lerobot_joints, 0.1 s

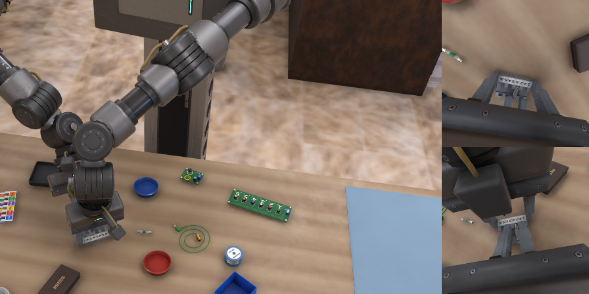R joints 88 18 -123 99 -15 -33 -65, 607 -21 32, 56 45 -69, 63 -78 0, 14. L joints 90 -17 -142 36 -50 47 17, 627 4 15, -11 -9 -99, 62 -78 0, 61. Torso joints 710. Camera 1346 342 1033, -73 -9 -68, -21 97 9
{"right_j1.pos": 87.9, "right_j2.pos": 18.2, "right_j3.pos": -123.4, "right_j4.pos": 99.0, "right_j5.pos": -15.5, "right_j6.pos": -33.4, "right_j7.pos": -64.8, "right_grip.pos": 13, "left_j1.pos": 89.8, "left_j2.pos": -16.8, "left_j3.pos": -141.9, "left_j4.pos": 36.0, "left_j5.pos": -50.0, "left_j6.pos": 47.1, "left_j7.pos": 17.2, "left_grip.pos": 56, "t1.pos": 710.0}

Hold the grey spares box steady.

{"right_j1.pos": 86.8, "right_j2.pos": 17.8, "right_j3.pos": -123.6, "right_j4.pos": 97.9, "right_j5.pos": -14.6, "right_j6.pos": -33.6, "right_j7.pos": -65.5, "right_grip.pos": 13, "left_j1.pos": 89.7, "left_j2.pos": -16.9, "left_j3.pos": -141.9, "left_j4.pos": 35.9, "left_j5.pos": -49.9, "left_j6.pos": 47.1, "left_j7.pos": 17.2, "left_grip.pos": 47, "t1.pos": 710.0}
